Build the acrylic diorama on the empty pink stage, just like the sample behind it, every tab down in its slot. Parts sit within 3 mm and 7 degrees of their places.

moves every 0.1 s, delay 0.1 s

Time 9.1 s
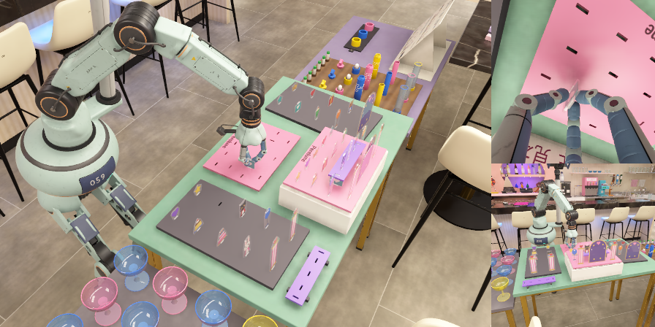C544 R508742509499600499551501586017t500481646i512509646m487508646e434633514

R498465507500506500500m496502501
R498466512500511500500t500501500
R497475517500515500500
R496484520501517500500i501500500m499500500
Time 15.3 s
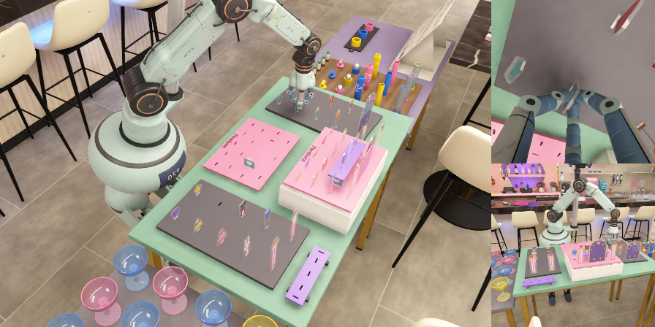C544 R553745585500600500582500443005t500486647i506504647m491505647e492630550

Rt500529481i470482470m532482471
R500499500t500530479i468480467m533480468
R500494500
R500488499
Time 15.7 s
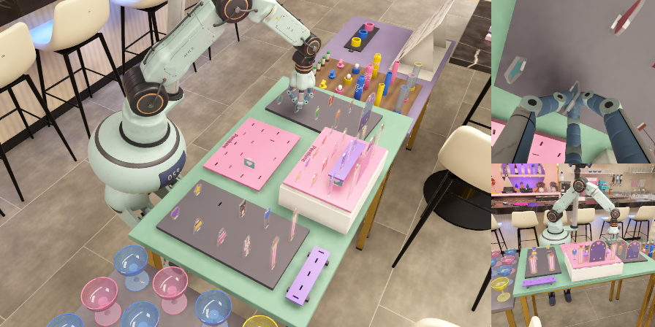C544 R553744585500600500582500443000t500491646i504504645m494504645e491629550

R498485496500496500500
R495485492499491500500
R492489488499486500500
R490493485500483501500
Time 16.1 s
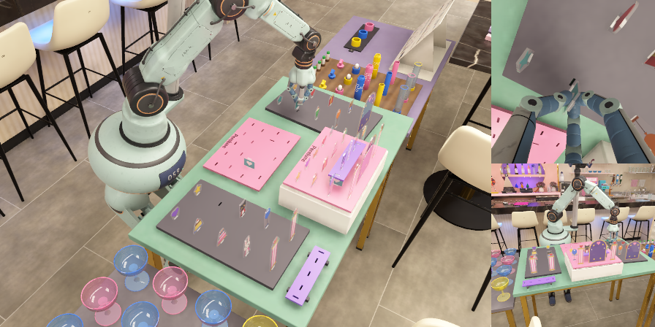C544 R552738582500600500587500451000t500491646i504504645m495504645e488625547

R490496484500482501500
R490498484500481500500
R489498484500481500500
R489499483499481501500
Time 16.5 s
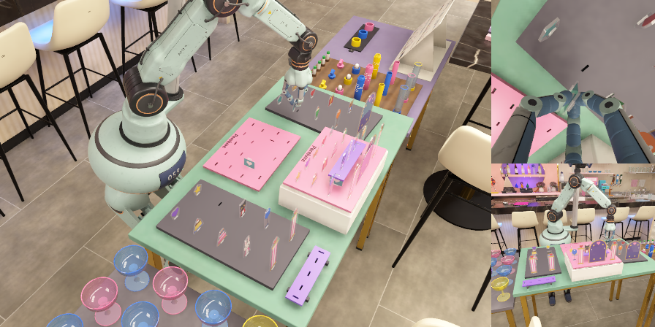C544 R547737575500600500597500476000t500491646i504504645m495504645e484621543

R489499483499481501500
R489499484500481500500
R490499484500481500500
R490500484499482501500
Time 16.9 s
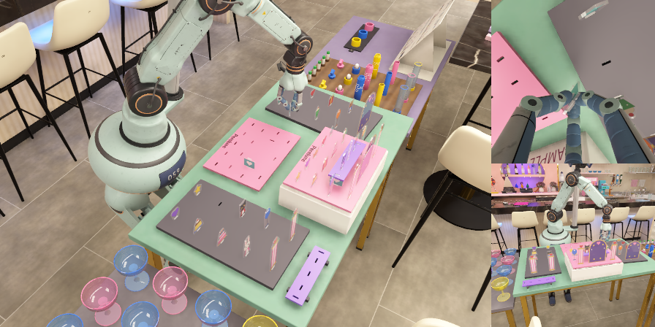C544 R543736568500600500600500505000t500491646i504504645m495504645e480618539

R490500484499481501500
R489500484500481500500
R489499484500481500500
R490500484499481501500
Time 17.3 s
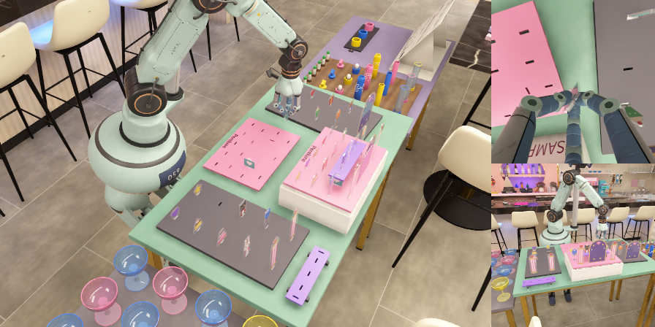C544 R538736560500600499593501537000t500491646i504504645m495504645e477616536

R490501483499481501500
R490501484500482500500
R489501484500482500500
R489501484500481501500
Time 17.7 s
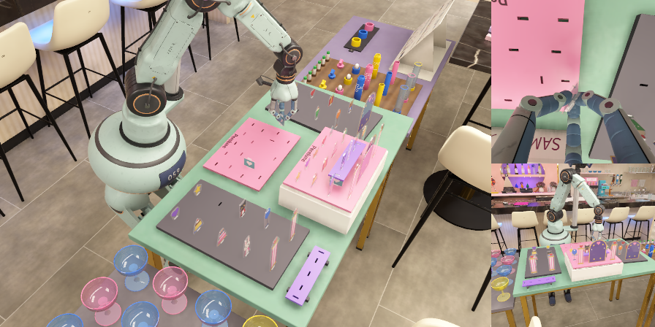C544 R533736553500600499579501561000t500491646i504504645m495504645e473614533

R490502483499481501500
R490503484499482500500
R490506485500482500500
R490508486500483500500
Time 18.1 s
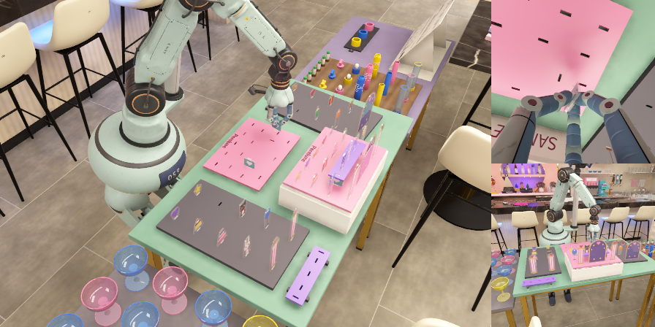C544 R529738546499600499559501581000t500491646i504504645m495504645e470612530

R494510491500489500500
R498510496
R500507499
hold
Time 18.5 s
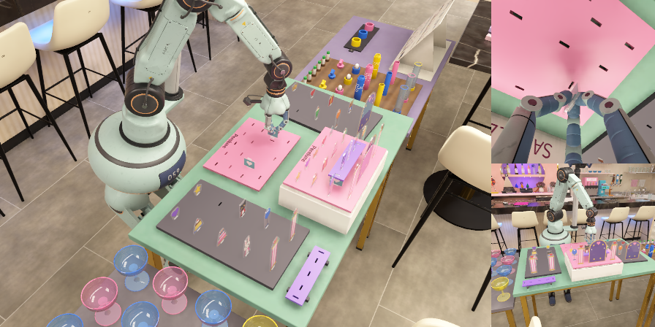C544 R527741543500600499550501586000t500491646i504504645m495504645e472613529

hold
hold
R499501501
R499502501
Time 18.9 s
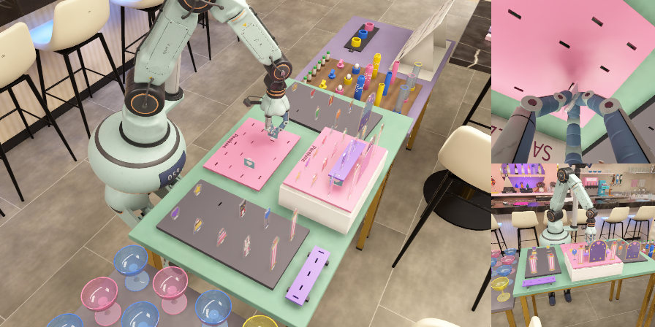C544 R527742543500600499551501586000t500491646i504504645m495504645e472613530

R500503500
R501504500
R500506500
R500507500
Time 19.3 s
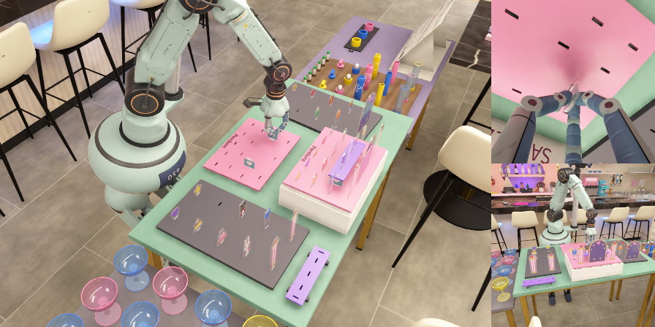C544 R527744543499600499551501586000t500491646i504504645m495504645e473614530

R500504500
hold
hold
R500501500t500515491i482489486m518489487
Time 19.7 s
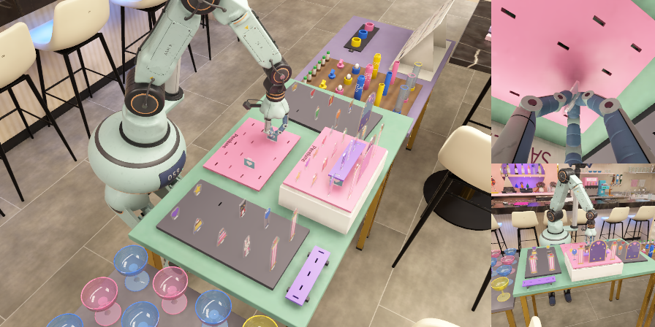C544 R527745543500600499551501586000t500491646i504504645m495504645e474614530

Rt500499500i499500500m501500500
R500501500t500498500i502501500m498501500
R500500500t500497500i503502500m497502500
R500494500t500490500i510505500m491505500
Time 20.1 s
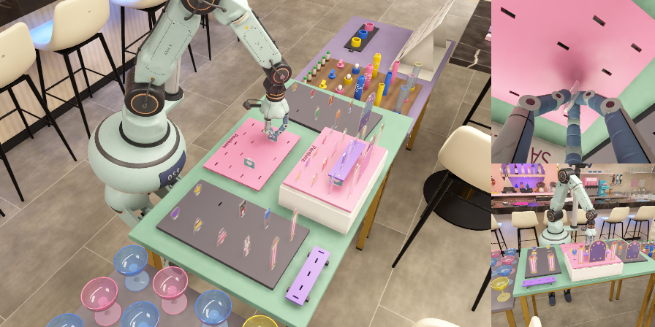C544 R527745543500600499551501586005t500487646i507506646m492506645e474614530

R500485499t500476500i521511501m480510501
R499472492500502500500t500469500i530516501m471516501
R499462483500505500500t500471500i530516500m471516501
R498463470500510500500m480511500
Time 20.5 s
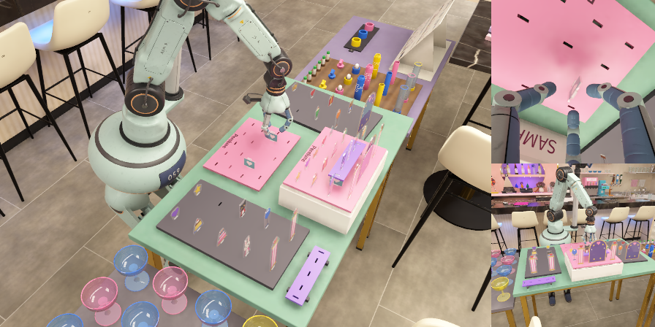C544 R527734540500600499553501584066t500456647i534520647m466520647e465610528

R498468459500514500500
R499475453500515500500i504502500
R499480450500516501500m498501500
R500485449499517501500
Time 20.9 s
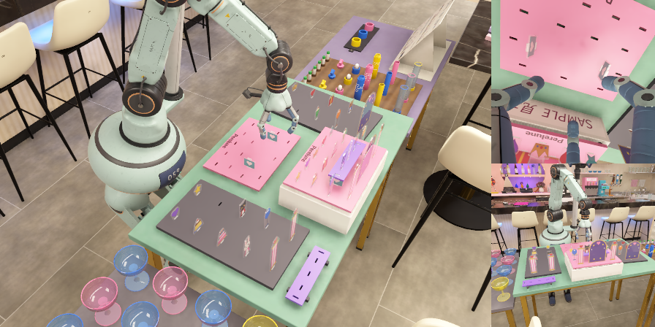C544 R527721517499600500573501568087t500448646i545526647m456526646e457607523

R501487447499517500500
R502489446499518500500
R503491446499518500500
R505493446499518500500
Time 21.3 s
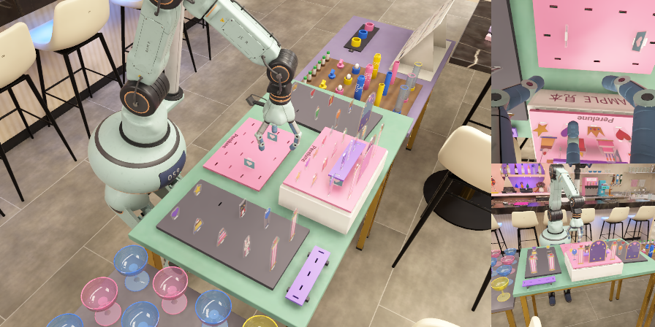C544 R528717497500600500587500549087t500448646i545526647m456526647e457608520

R505494446499517500500
R506495446499517500500
R507496446499518500500
R509497447499518500500
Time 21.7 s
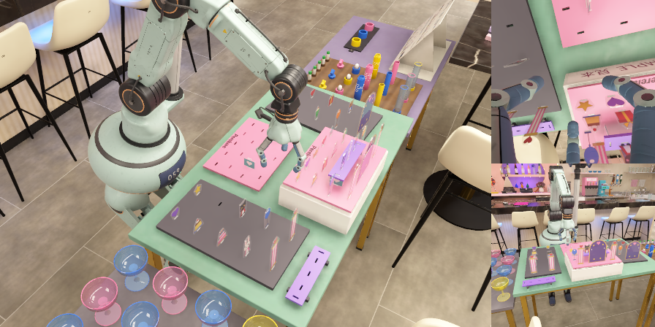C544 R531714473499600500597501524087t500448646i545526647m456526647e464612512

R510498447499517500500
R510499447499518500500
R511501447499518500500
R512504447499517499500
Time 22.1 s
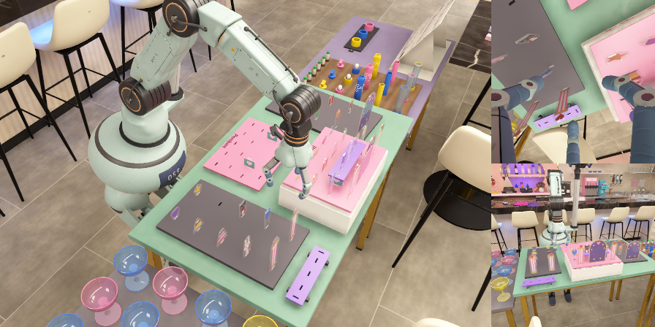C544 R536714450499600500600501497087t500448646i545526647m456526647e472620501

R514507447499517499500
R514510449500518499500
R515513451500517500500
R515520452499516500500
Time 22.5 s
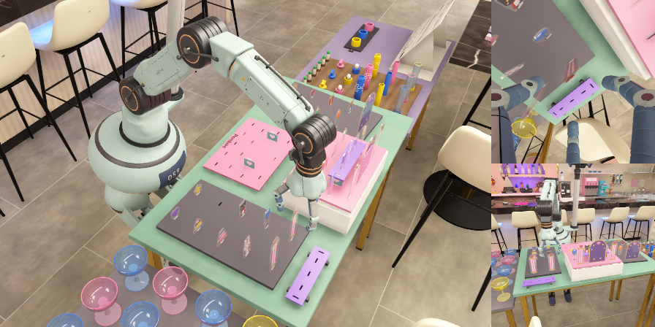C544 R542718427499600501596501471087t500448646i545526647m455526647e481635486

R515526455499515499500
R514534461499513499500
R511539469499511499500
R508537480499507499500
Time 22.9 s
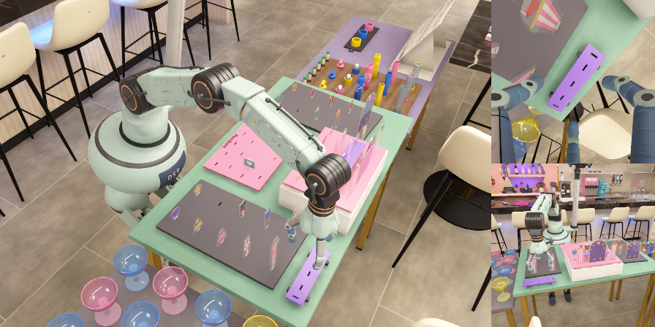C544 R548732411499600501588501453087t500448646i545526647m455526647e488658473

R505531490499503500500
R503524495499501500500
R502518498
R500510499
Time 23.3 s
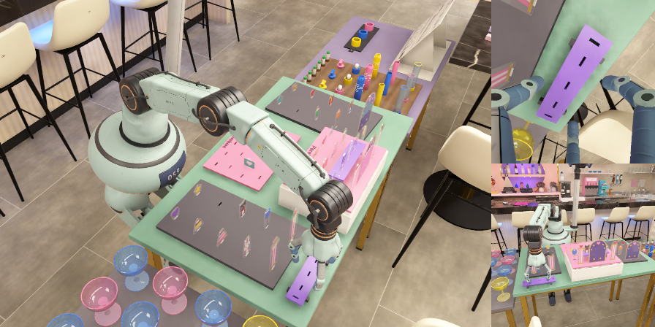C544 R549743408499600500587501450087t500448646i545526647m455526647e490667470

R500503500
hold
hold
R500507500t500505500i496498500m504497500
R500514501
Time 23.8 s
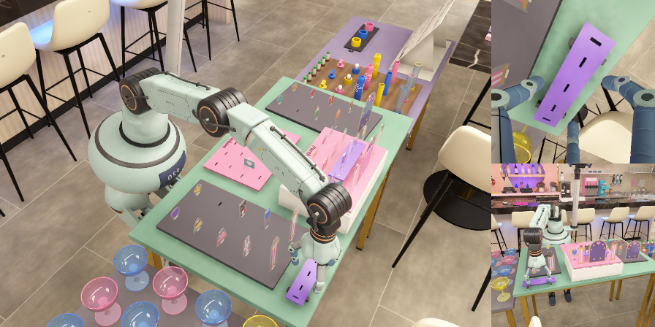C544 R549744408500600500587500450087t500448646i545526647m456526647e490667470

R501515501500501500500t500505500i496498500m504498500
R500512500t500505500i496497500m505498500
R500506500t500505500i496497500m504498500
R500502500t500505500i496497500m504497500
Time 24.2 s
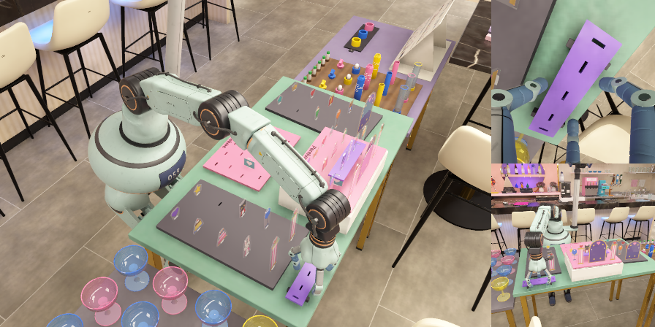C544 R549750408499600500586501449075t500455646i540523647m461523647e491669470

Rt500505500i495498500m504497500
Rt500505500i495498500m504498500
Rt500505500i495498500m505498500
Rt500499500i496497500m505498500
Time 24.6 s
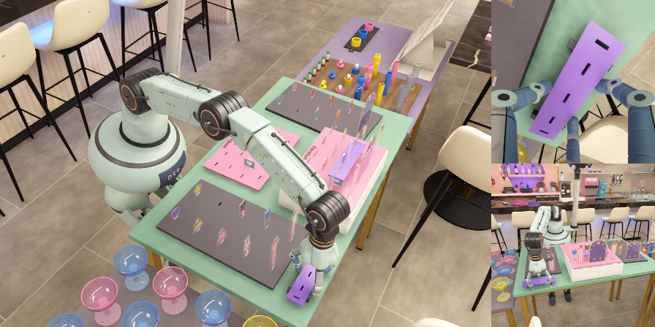C544 R549750408500600500586500449064t500460647i535521647m465520647e491669470

Rt500499500i496497500m499500500
Ri496496500m498500500
Rt500504499i496497499m504497499
Rt500512497i489493496m514491496
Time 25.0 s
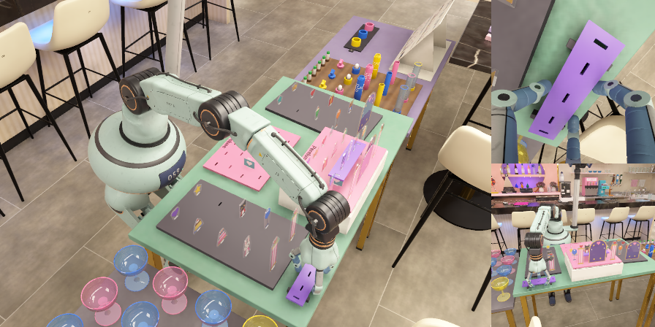C544 R549750408500600500586500449061t500459647i531519647m466520647e491669470

Rt500518495i481489492m522487492
Rt500520495i481487492m519487493
Rt500522494i486487494m514487494
Ri491486496m508488497
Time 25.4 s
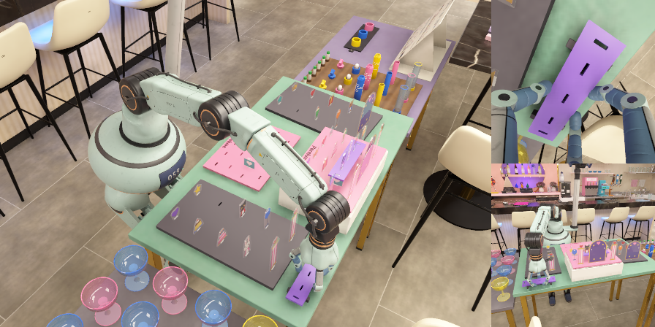C544 R549750408500600500586500449046t500461646i521517644m479517644e491669470

R500499500t500521494i493485496m506487496
R500494500i494484495m506485496
R500487500
R499476501i494483495m505484495
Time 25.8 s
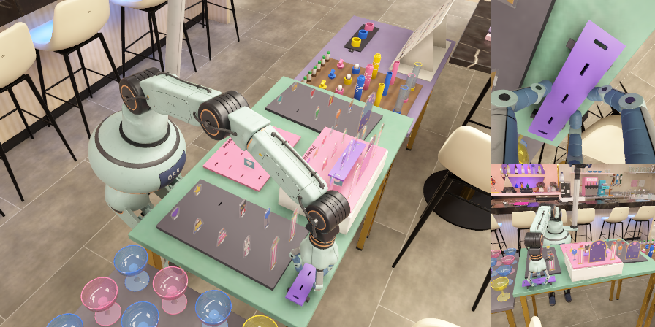C544 R549748408500600500586500449046t500460646i521516644m479516644e491668470

R498466503
R496456507i495484496m504485496
R493453513
R489454522i496484495m503485496
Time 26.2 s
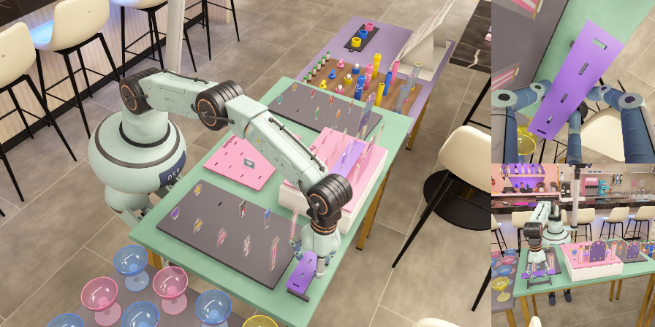C544 R548733410500600500586500449046t500459647i521515645m479515644e488656473

R486459531i497483495m502485496
R483468538
R480476544i498484496m501485497
R480486547
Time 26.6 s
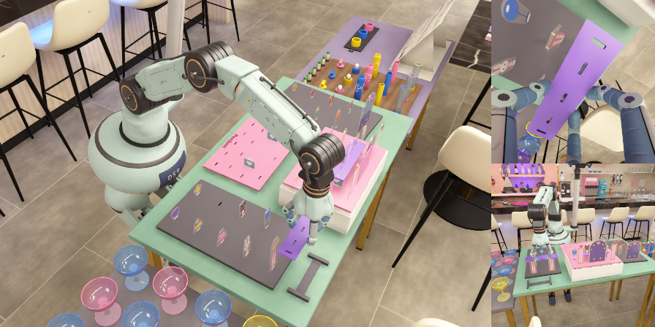C544 R541717424500600499586500449046t500459647i522514644m478514644e479633487

R481493549
R482499551
R483502552
R484506551501500500500
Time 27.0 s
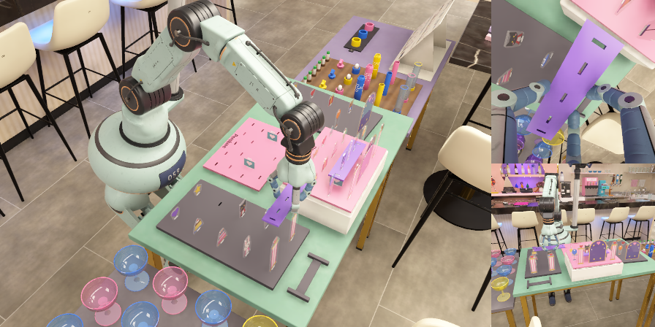C544 R533714446500600499586500449047t500458647i522514644m478514645e470618501

R486508551
R487510552
R488511552
R490512551
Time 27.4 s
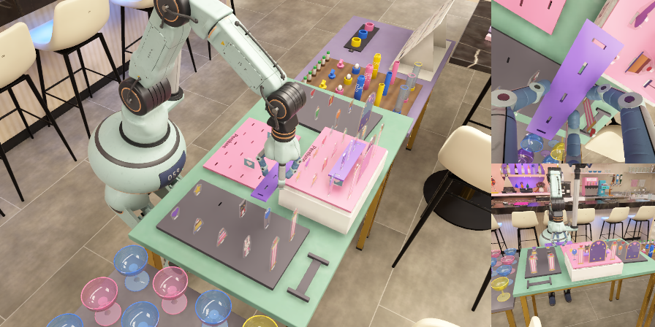C544 R526718468500600499586499449047t500458647i522514644m478514645e462611512

R491512551
R492513552
R494513551
R495514552
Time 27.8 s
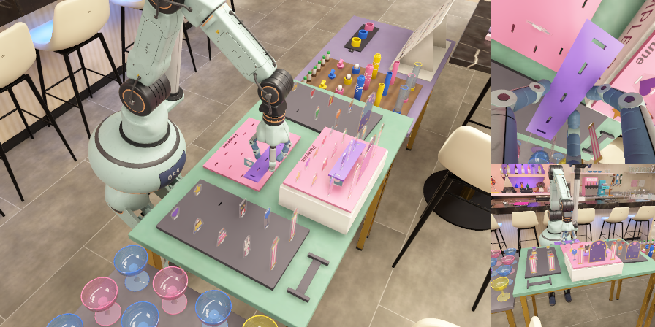C544 R522723491500600499586500449047t500458647i522514644m478514645e457608519

R496515552
R497516551
R498517548
R499518540
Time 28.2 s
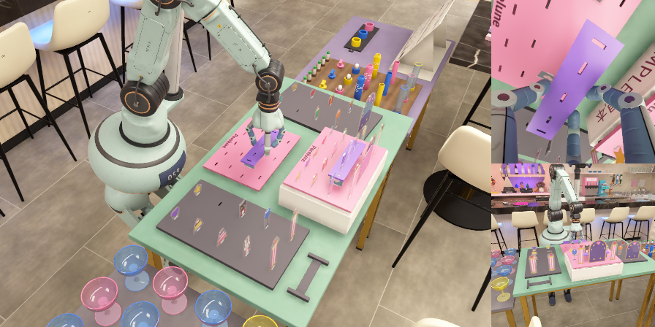C544 R520730513500600499586500449047t500458647i522514644m478514645e457607522

R500518531
R501515517
R501512506
R500507500
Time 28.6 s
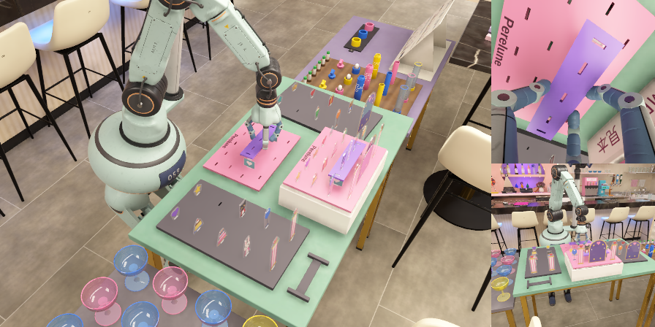C544 R520737524500600499586500449047t500458647i522514644m478514645e462609524

hold
Rt500524493m501485497
hold
hold
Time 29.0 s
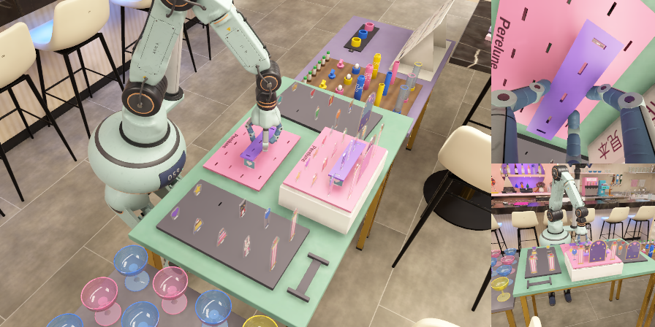C544 R519738524500600500586500449047t500458647i522515644m477514645e463609523

R502500500501499502500
R504501500502498505500
R503502500
R501503500
